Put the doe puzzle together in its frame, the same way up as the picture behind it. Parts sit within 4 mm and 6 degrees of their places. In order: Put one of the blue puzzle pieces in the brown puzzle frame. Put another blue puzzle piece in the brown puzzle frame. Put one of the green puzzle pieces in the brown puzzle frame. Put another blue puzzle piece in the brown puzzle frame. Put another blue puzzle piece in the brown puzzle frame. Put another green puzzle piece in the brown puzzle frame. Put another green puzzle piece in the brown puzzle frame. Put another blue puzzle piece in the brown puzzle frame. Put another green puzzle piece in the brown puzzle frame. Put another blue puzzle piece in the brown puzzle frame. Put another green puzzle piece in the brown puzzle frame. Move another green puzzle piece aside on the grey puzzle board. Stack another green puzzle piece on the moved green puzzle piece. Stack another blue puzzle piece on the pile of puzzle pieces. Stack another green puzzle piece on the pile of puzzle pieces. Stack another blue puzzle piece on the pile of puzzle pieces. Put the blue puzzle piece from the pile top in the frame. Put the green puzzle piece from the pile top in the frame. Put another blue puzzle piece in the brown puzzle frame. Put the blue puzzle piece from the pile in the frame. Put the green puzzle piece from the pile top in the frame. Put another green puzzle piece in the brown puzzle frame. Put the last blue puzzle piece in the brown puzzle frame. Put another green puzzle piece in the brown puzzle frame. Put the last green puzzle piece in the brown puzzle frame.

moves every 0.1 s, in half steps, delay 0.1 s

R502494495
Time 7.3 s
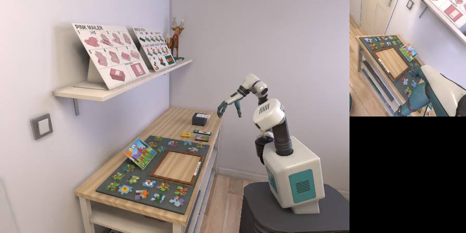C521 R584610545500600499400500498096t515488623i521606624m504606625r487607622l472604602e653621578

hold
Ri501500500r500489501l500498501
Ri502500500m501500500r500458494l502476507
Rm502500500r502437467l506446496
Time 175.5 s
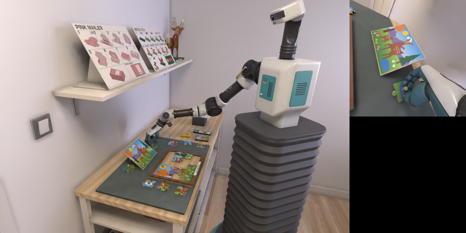C521 R468677580498600499408497460020t515529625i524564626m506565626r490541561l478540555e566606576

Rm500499500l500500502
Ri499499500r500500502l500500502
R503482497
R504458494r500500502l500500502
R515446473502494499500r500501501
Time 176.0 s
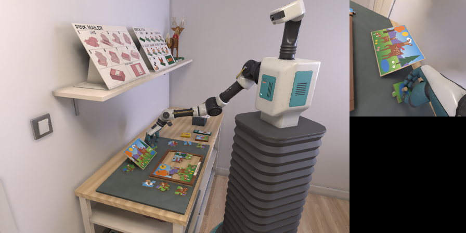C521 R468675580498600499408497460021t515529625i523565626m506565625r490539565l479538559e567607576

R532456437500482500500r500501501
R543474405500470500500
R545488391500462500500
R542496384499458498500
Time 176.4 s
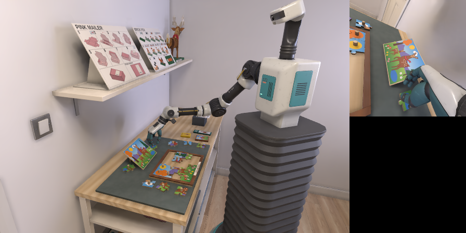C521 R474668567497600499414498448021t515529625i523564626m506565625r490540566l478539560e573609579

R535498382499458498500
R530498382499458498500
R524496382502458499500
R522496383502458499500
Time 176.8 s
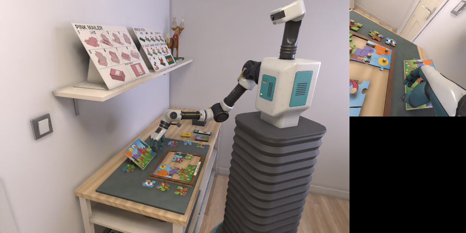C521 R481668544499600499433498426021t515529625i523564626m506565625r490540566l478539560e576614571

R519496380499458498500
R518496382499458498500
R517496380501458497500
R516498379502456499500
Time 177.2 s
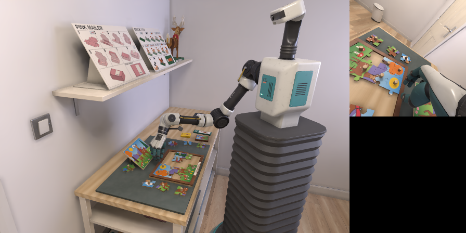C521 R484668521499600499457499410021t515529625i523564626m506565625r490540566l478539560e572618555

R517498380500458500500
R517496380500458500500
R518496382500458500500
R519496384500460500500
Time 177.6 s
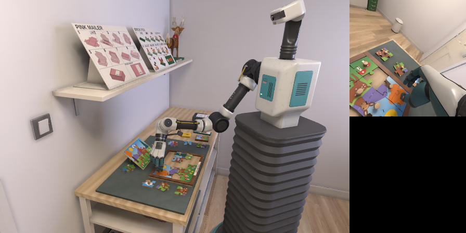C521 R487668497500600500485500401021t515529625i523564626m506565625r490540566l478539560e567616535

R520498394500466500500
R517504419500476500500
R511518451500488500500
R506522481
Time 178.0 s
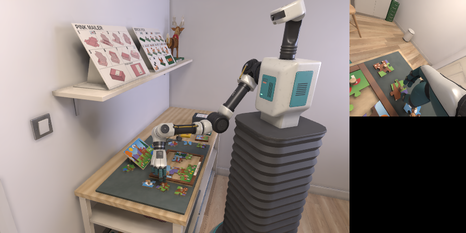C521 R490669478500600500506500400021t515529625i523564626m506565625r490540566l478539560e562610520

R504514494
hold
hold
hold
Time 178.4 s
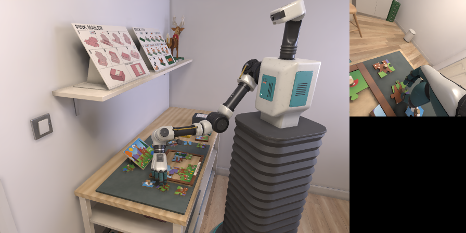C521 R491672477500600500506500400021t515529625i523564626m506565625r490540566l478539560e561609518

hold
R502508499t500506500i500494500m500495500
R502518499
R501520502t500506500i500493500m500495500
R502516499t499506500i500493500m500495500
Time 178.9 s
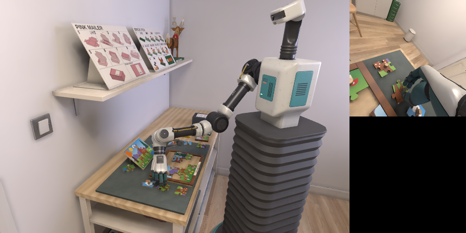C521 R491674477500600500506500400012t516533625i523559626m506561625r490540566l478539560e561609518

R502508499t499506500i500493500m500495500
R503502497t500506499i500493499m500495500
R502498499i500497498m500499499
Rt501508497i499497498m500498498r500500497l501501498
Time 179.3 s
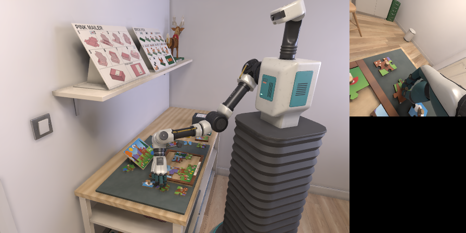C521 R491676477500600500506500400004t515536625i524553626m506557626r490540566l478539560e560608518

Rm500498498
Rm500496498r500500497l501500497
Rt501505498r500500497l500500498
R502494499t501504499m500497499l500500498
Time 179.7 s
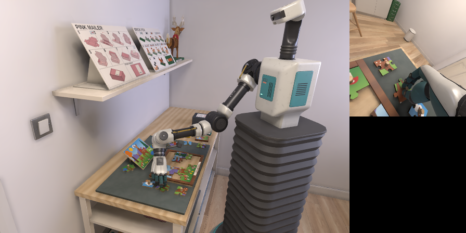C521 R491676477500600500506500400003t515538625i524554625m506558625r490540563l479539557e560608518

R503472501i500498500r500501498l500501498
R500448511
R495440544500510500500
R492450580500522500500
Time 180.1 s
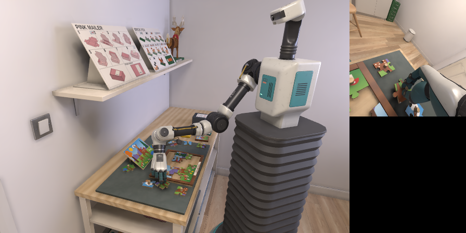C521 R490670478500600500506500400004t516537625i524554626m506558625r490541561l479540555e561609519

R487472607500532500500
R483486615500536500500t500506498i499497499
R482496618502540499500t500507498i499496499m500496499r500501499l500500499
R483498615500540500500
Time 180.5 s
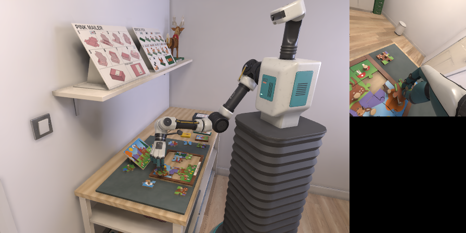C521 R487666499500600500484500401003t515538625i524554626m506558625r490541561l479540555e566615533

R484498617500540500500m500495498
R484496617500540500500
R482496618500540500500
R484496617501540502500
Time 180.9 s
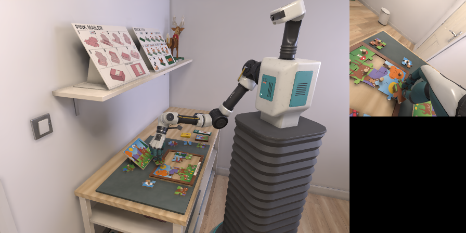C521 R484666520500600500461500408003t515537625i524553626m507558626r490542560l478540554e570617551

R482496618501540502500
R483498615500540500500
R483498615500540500500
R484498617500540500500
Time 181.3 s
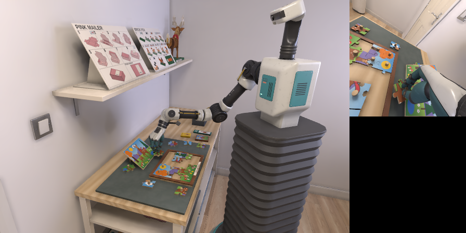C521 R480666546500600499435500424003t515537625i524553626m507557625r490542560l478540554e573614568

R484496617503540501500
R482496618503540501500
R483496615500540500500
R483498613500540500500
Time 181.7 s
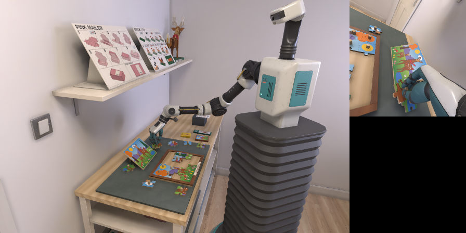C521 R476666570500600500416500445003t515537625i524553626m507557625r490542560l478540554e574608581

R484506606500534500500
R486514593503528501500
R492528559
R498536524
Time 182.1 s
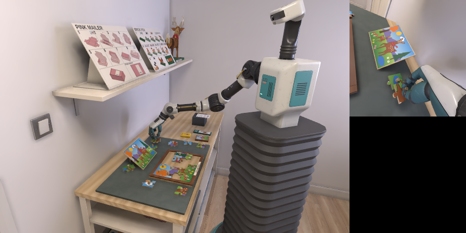C521 R473668590500600500406500465003t515537625i524553626m507557625r490542560l478540554e572603587

R501530504500500500500
R501514497
hold
hold
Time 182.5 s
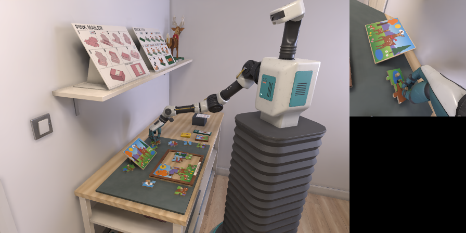C521 R472674592500600500406500465003t515537625i524553626m507557625r490542560l478540554e570603584

hold
hold
Rt502507498r500500499
hold
hold
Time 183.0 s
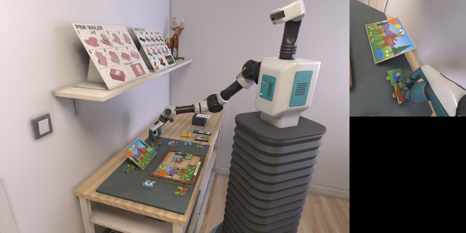C521 R472674592500600500406500465003t516537625i524553626m507557625r490542559l478540554e570604584

R504498499499498503500t501506498
R506498500493494505500i499498499m500497499r500500501
R507500502491494505500
R504502500t500506499
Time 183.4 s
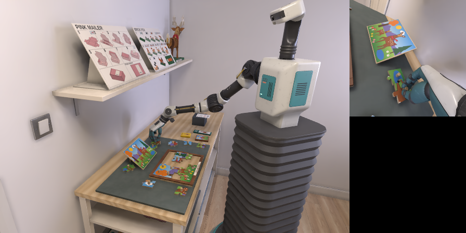C521 R473674592498600497407497463003t516537625i524553626m507557625r490542559l478540554e570603584

Rl501500501
R501500497
R501498497
R502498495
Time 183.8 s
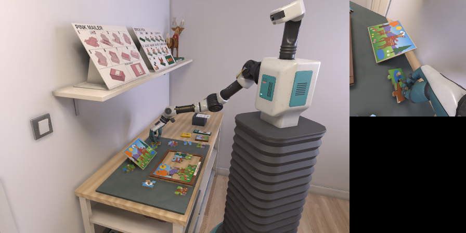C521 R473675592497600496407496463003t516537625i524553626m507557626r490542560l479540555e570603585

hold
R506496498
R504496500
R503498501
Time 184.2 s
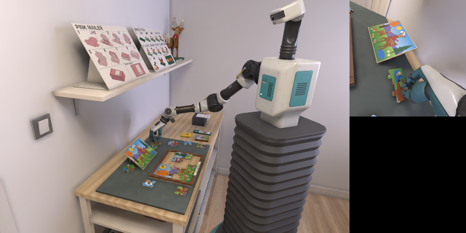C521 R473675592497600495407496463003t516537625i524554626m507557626r490542560l479540555e570603585

R500498500
R499496496
R500498496
R502502495
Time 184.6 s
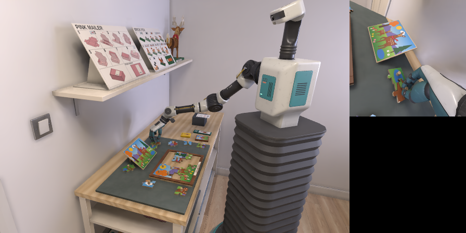C521 R473675592497600495407496463003t516537625i524553626m507557626r490542560l479540555e569603584

R503504497
R504504499
R504504499t500506498
Rt500507497m499496498
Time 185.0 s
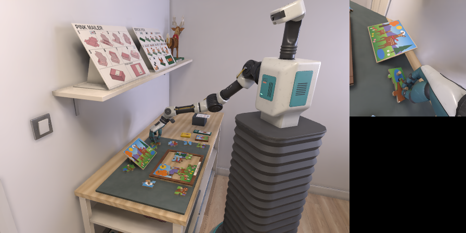C521 R473676592497600495407495463003t516537625i524553626m507557625r490542560l479540555e569603584

Ri499497499l500500499
Rr500500499
Rt500507498
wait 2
R504494499
R504488499502500499500
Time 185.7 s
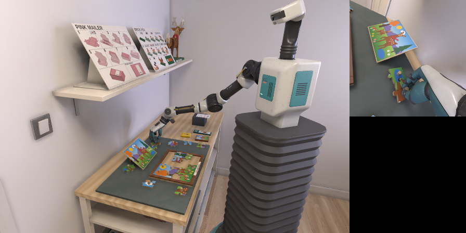C521 R473676592497600495407495463003t516537624i524553626m506557625r490542559l479540554e569603584

R503486497507496497500
R500488496513492495500
R500490494518490496500
R502492495519492495500
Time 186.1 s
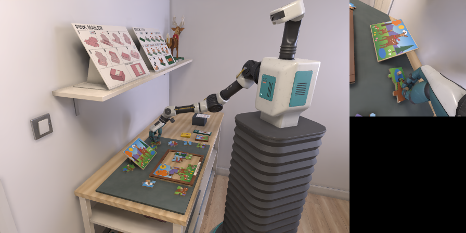C521 R473675592499600501409500459003t516537625i524553626m506557625r490542559l479540554e569603584

R503492497
R503494497506498498500
R502496499
hold
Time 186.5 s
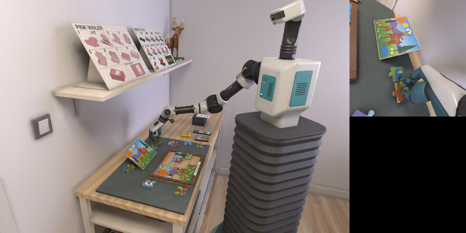C521 R473674592501600508410505457003t516537625i524553626m506557625r490542559l479540554e569604582

hold
hold
Rt499507498
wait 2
R501496497498498501500
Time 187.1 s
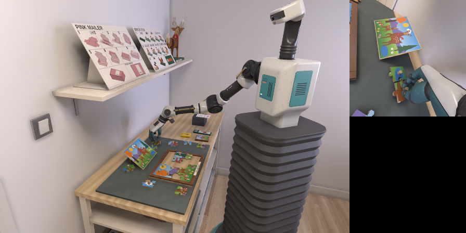C521 R473674592501600508410505457003t515537625i524553626m506557625r490542559l479540554e569604582

R501496497493496503500
R501498497493496503500
R503502497
R503502497
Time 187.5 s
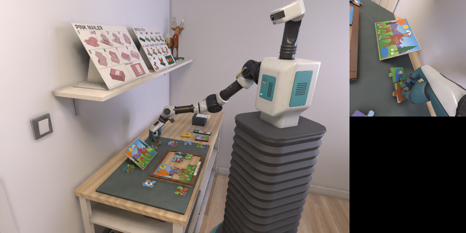C521 R473675591500600505411502455003t515537625i524553626m506557625r490542559l479540554e568603582

R501500497
R501498497
R503498497
hold
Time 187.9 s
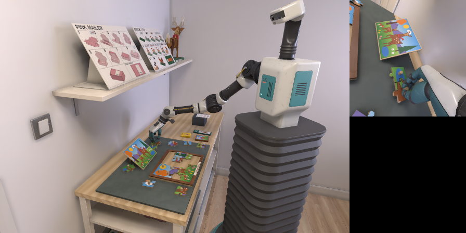C521 R473676591500600505411502455003t515537625i524553626m506557625r490542559l479540554e567603582

R504496500
R503496501
R500496500
R499496496
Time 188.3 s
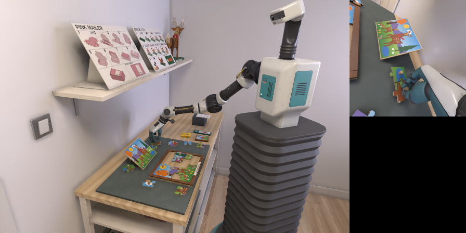C521 R473676591500600505411502455003t515537625i524553626m506557625r490542559l479540554e568603582

R502496493
R505496496
R508496499
R505496502
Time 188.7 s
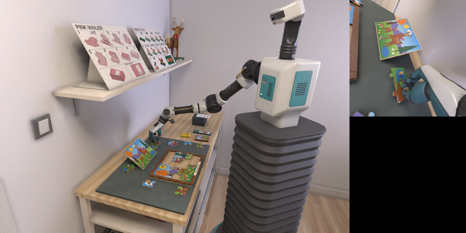C521 R473676591500600505411502455003t515537625i524553626m506557625r490542559l479540554e567604582

R501496502
R498496501
R501500497500498500500
R503502497
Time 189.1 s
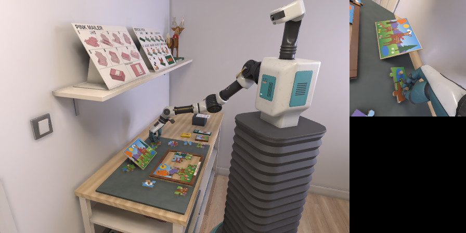C521 R473676592500600505411502455003t515537625i524553626m506557625r490542559l479540554e567603582

R503502497
R504500499
hold
R504498499
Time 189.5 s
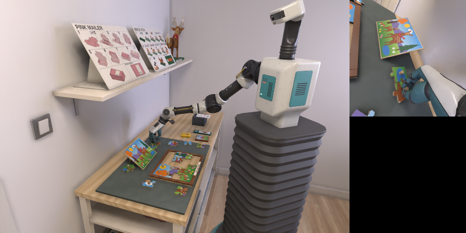C521 R473677591500600505411502454003t515537625i524553626m506557625r490542559l479540554e567603581

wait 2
R504496499
R503494497
R500494487
R495494476
R491494465500502500500
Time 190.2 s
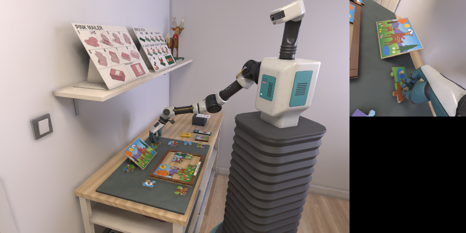C521 R473677591500600505411502454003t515537625i524553626m506557625r490542559l479540554e567603581

R490494461
R489496459500502500500
R490496461
R493494469500502500500
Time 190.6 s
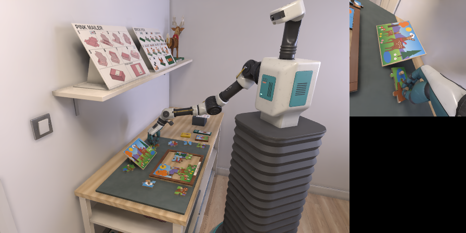C521 R471677584500600505411502455003t515537625i524553626m506557625r490542559l479540554e566605577

R495496476
R498498488
R500500494
hold
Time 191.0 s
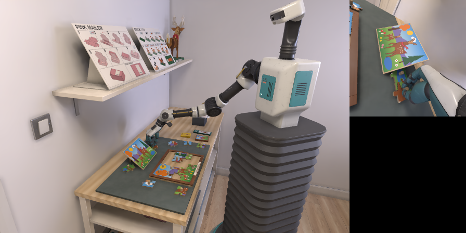C521 R469677579501600504410503456003t515537625i524553626m506557625r490542559l479540554e565607574

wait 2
Rt499503499i500498499m500499499
R504498499t500499500i500500501m500499500
Rt500498500i500503500m500502500
Rt500496500i500505500m500504500
Rt500492500i499509499m500510500r500500502l500500501
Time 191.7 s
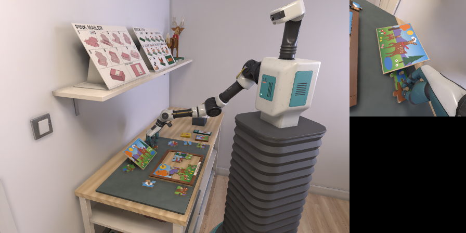C521 R469677579501600504410502456006t515535625i524554626m506558625r490542559l479540554e565607574

Ri500512499m500510500r500498503l500500503
Rt500496500m500503501r500498503
Ri500504500m501499500r500498503l500500503
R501484497r500500502
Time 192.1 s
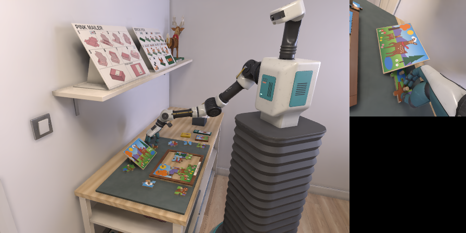C521 R469677579501600504410503456023t515529625i524565625m506567625r491540562l479540556e565607574

R503466497r500500502
R517452506501504502500i500499500l500500501
R548450519498512501500r500500502
R576462531496522501500l501499502
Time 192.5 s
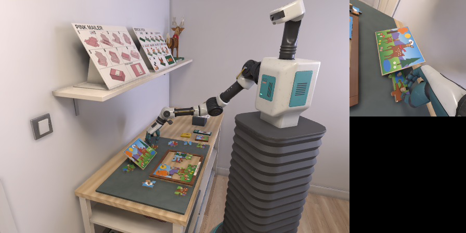C521 R471671580500600505410502458022t515529625i523565625m507565625r491540565l478540558e568607577

R594478535494532502500
R599492536494536500500l500499501
R598498534496538500500
R588500531496534501500
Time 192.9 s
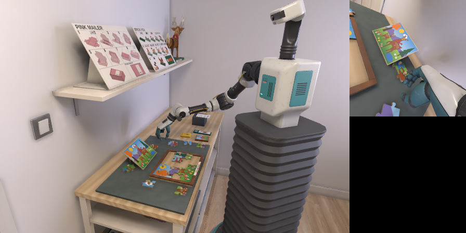C521 R489668587500600501403500478021t515529625i524565625m507565625r491540566l479539560e588603595

R576504525498526501500
R554510518497516499500
R529520508
R511520500
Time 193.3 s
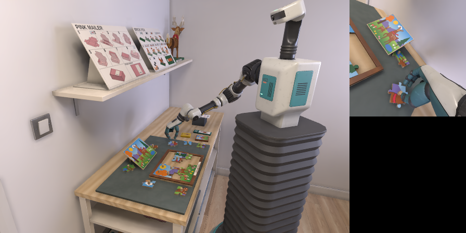C521 R502669592500600500400500493021t515529625i524565625m507565625r491540566l478539560e601594607

hold
R499500498
hold
hold
hold
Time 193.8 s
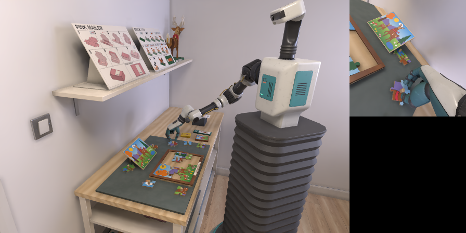C521 R503672592500600500400500493021t515529625i524565625m507565625r491540566l478539560e602596605

R500508500t500506500i500496500m500495500
R501518502
R500522500t500506500i500496500m500495500
R499516498t500505500i500495500m500495500
R501510497t500505500m500495500
